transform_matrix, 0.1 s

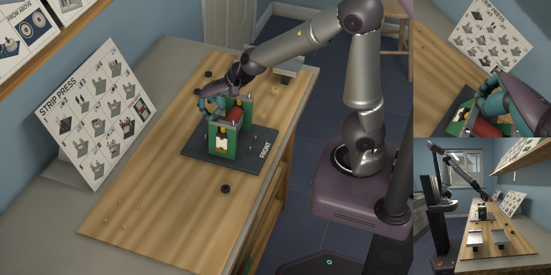R 491 -16 174, -1 1 -100, 100 6 -1, 0, tips 29 50 117, 23 57 124, 5 62 125, -10 43 56, -22 42 51. Base. Camera 15 1202 1237, 28 -70 -66, -93 -38 0
matrix: -0.060 0.998 -0.008 0.491 0.998 0.060 0.007 -0.016 0.007 -0.007 -1.000 0.174; gripper: 0.000; thumb: 0.029 0.050 0.117; index: 0.023 0.057 0.124; middle: 0.005 0.062 0.125; ring: -0.010 0.043 0.056; little: -0.022 0.042 0.051
base: 0.000 0.000 0.000

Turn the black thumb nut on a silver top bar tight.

matrix: 0.101 0.995 -0.006 0.490 0.995 -0.101 -0.002 -0.021 -0.002 -0.005 -1.000 0.174; thumb: 0.020 0.060 0.113; index: 0.021 0.046 0.119; middle: 0.005 0.045 0.118; ring: -0.011 0.043 0.055
base: 0.000 0.000 -0.001
